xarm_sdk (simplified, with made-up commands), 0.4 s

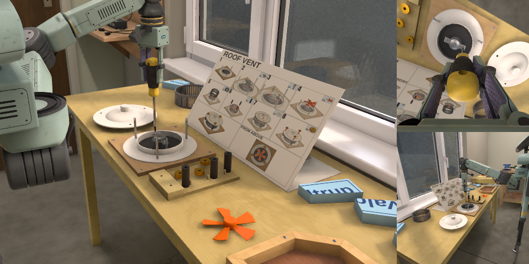R 629 341 231, 0 0 -100, -40 92 0, 35. Base. Camera 135 -740 568, 47 78 -40, 86 -51 1
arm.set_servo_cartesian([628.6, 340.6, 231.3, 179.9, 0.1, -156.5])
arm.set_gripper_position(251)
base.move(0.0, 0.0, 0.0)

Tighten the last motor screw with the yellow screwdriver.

arm.set_servo_cartesian([627.9, 342.2, 229.9, 179.8, 0.1, -113.0])
arm.set_gripper_position(184)
base.move(0.0, 0.1, 0.0)
